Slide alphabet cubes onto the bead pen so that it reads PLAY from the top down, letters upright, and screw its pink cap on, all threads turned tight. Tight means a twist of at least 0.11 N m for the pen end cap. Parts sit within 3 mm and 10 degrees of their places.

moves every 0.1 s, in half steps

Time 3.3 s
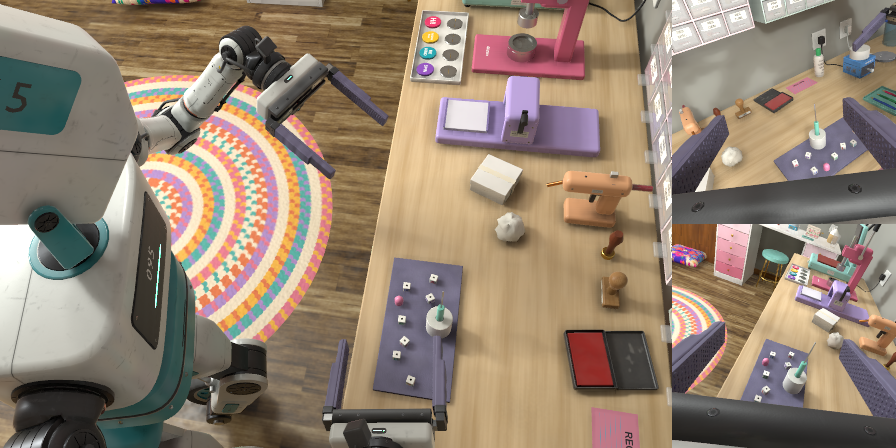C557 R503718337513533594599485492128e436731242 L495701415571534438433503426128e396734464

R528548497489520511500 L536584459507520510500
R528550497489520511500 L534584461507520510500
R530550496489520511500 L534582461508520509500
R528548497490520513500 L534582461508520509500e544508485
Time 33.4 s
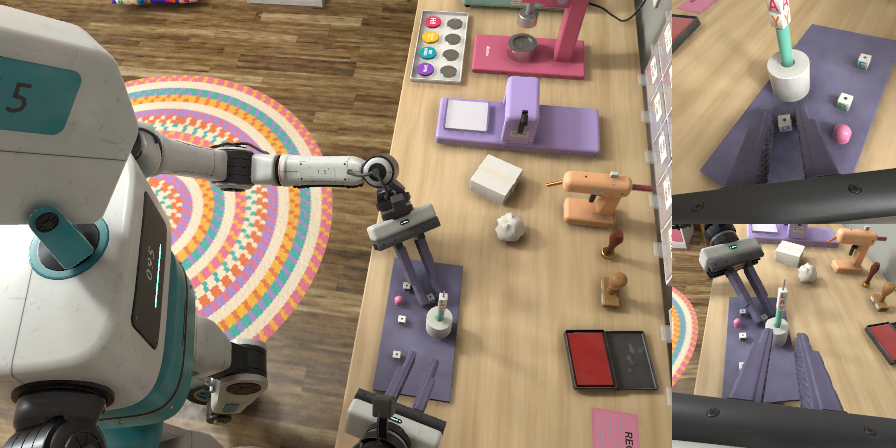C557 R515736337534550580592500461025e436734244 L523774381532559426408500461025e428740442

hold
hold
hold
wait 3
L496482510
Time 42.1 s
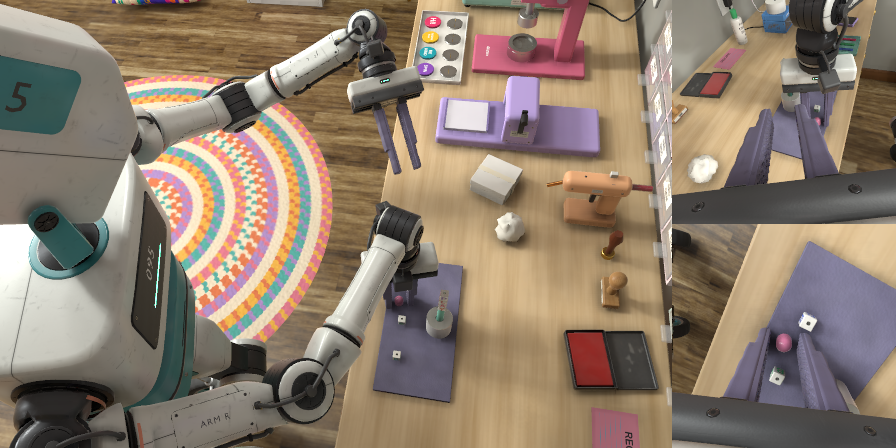C557 R508776381500600500599500512020e469709317 L514722420522550416403500474025e432719463

hold
hold
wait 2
R500478500
R500454500500498500500
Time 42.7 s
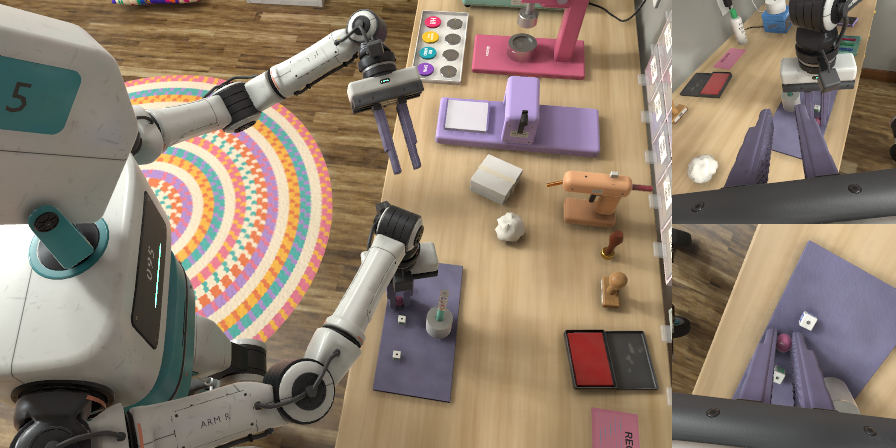C557 R508774381500600500599500512016e469708317 L514722420522550416403500474025e432719463

R506432497500492500500
R509420494500484500500e514468497 L500502497
R514418489500476500500e514466497 L503514480500494500500
R517426486500470500500e517456492 L507528462500490500500
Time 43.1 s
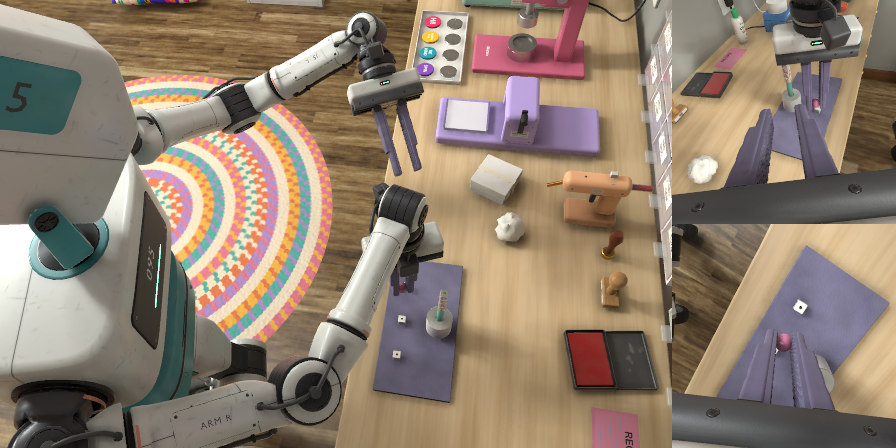C557 R510758380500600500597500523016e473702315 L514723419524550417404500473025e431720463

R519430485499468501500e517444492 L509544444501484501500
R520432486499466501500e514440494 L513554431501480501503
R520436486500466500500e513446496 L513558422500478500500
R523442483500468500500e507458496 L515558421500478500500
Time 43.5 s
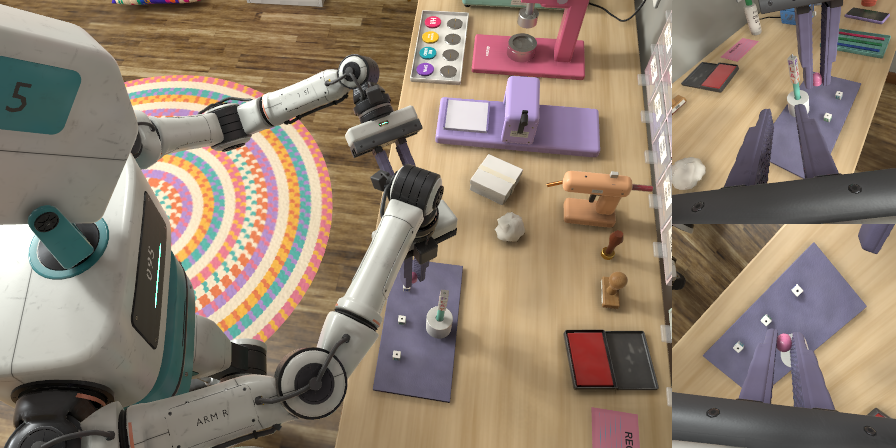C557 R514745377500600500590500545016e476689314 L516733406533551421408500462025e424730459

R527456479500468500500 L515560421500478500500
R533472476500468500500 L515560421500478500500
R540486472500468500500 L513560419500478500500
R544496471500466500500 L515560421500478500500e483542449
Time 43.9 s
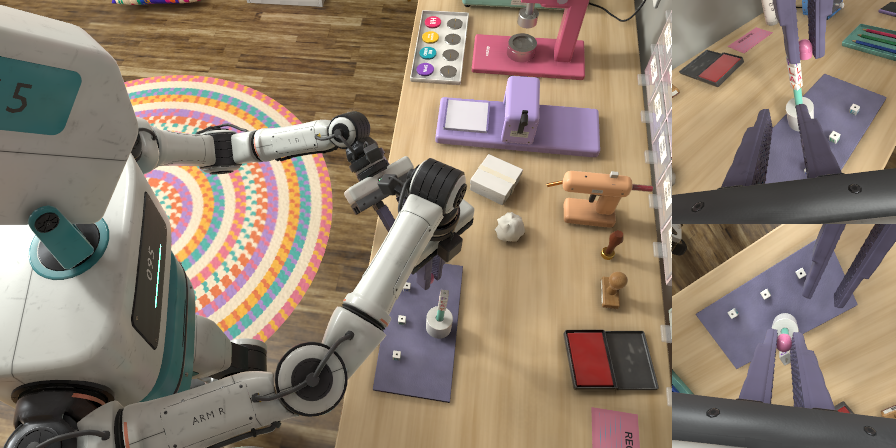C557 R520736372500600500576500565016e477683313 L519746388546551427415500447028e419739451

R541500471499468499500 L516556425500480500503e489538443
R538500473500472497500 L516552431501484501500e495532443
R530500479501478499500 L519542445501490501500
R520500486500484500500 L523532461500494500500
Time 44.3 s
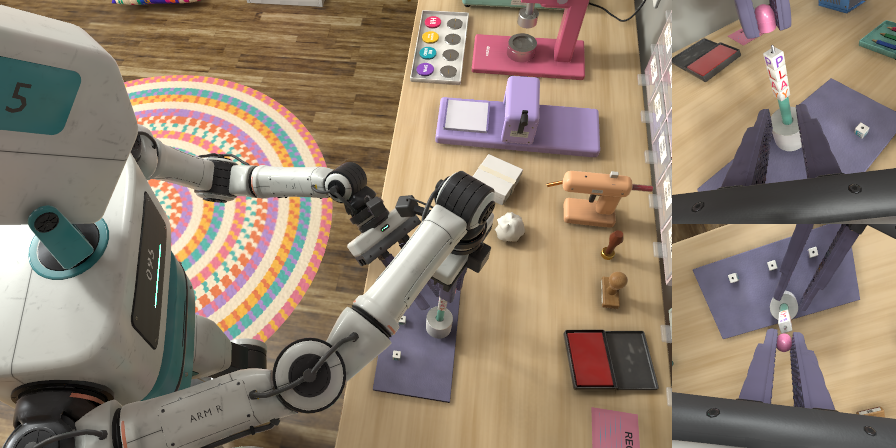C557 R529736366500600501558500582016e477681313 L523759371555552435424500435031e419746439

R509500494 L524524470
L520518478
R501502499 L510508487
L503504497
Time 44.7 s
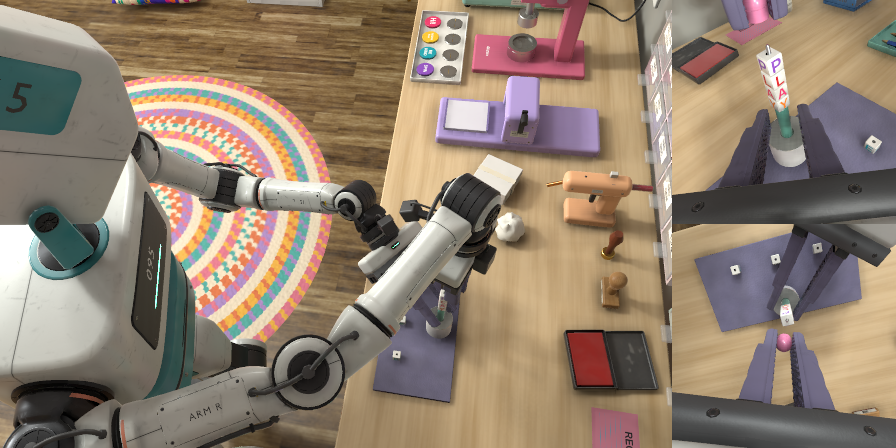C557 R530736365500600500555500584016e477680314 L528763366556551435424500435031e421747434

hold
hold
R499500501
R496500504
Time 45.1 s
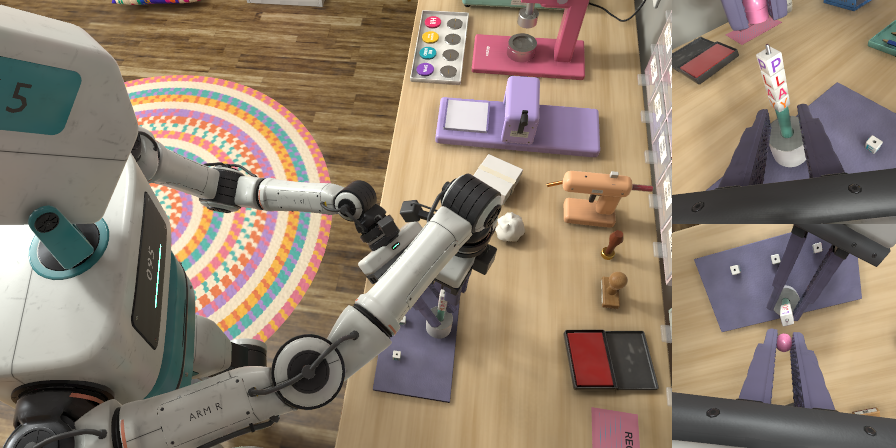C557 R530736365500600500555500584016e476680314 L528763366556552435424500435031e421747434

R491502506
R491504506
R491504506
R493502507
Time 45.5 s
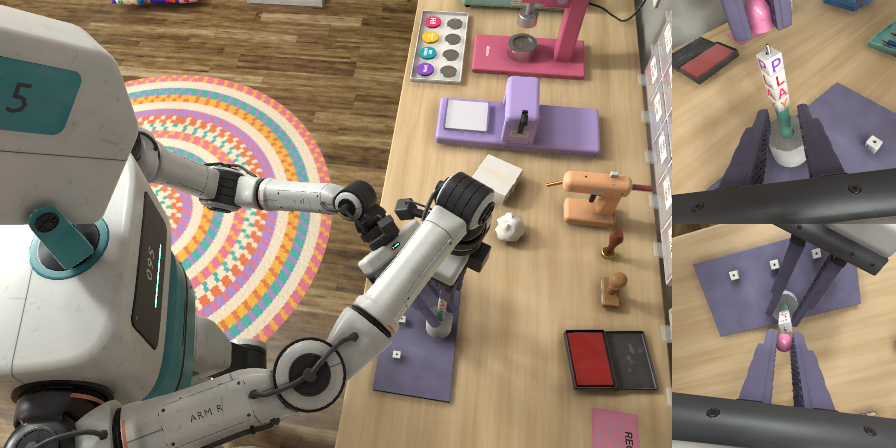C557 R529737366500600500555500584016e477681313 L528763366556552435424500435031e421747434

R493502507
R491504506
R493506504
R497510503
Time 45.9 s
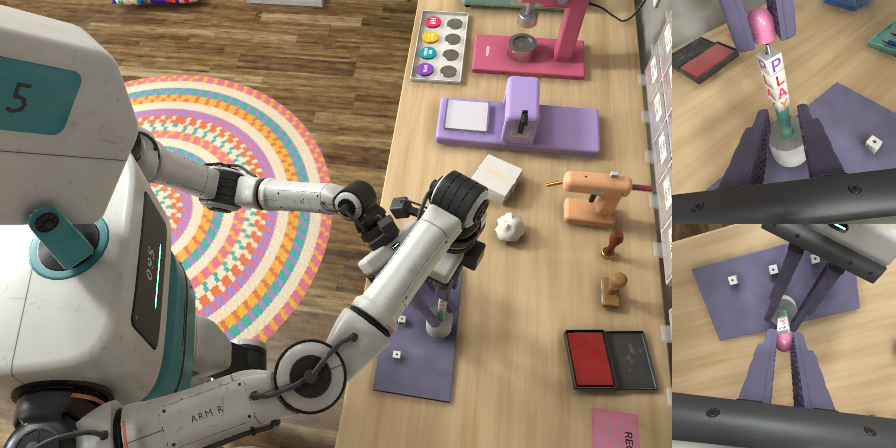C557 R527738367500600500555500584016e477682313 L528763366556552435424500435031e421747434

R499512501
R499510501
R500510500
R501510501
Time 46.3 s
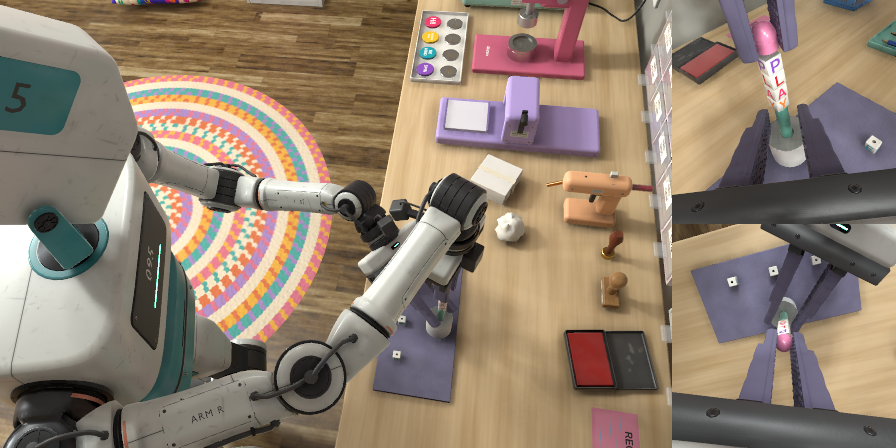C557 R527739368500600500555500584016e477683313 L528763366556551435424500435031e421747434

R500500500
hold
hold
hold
hold
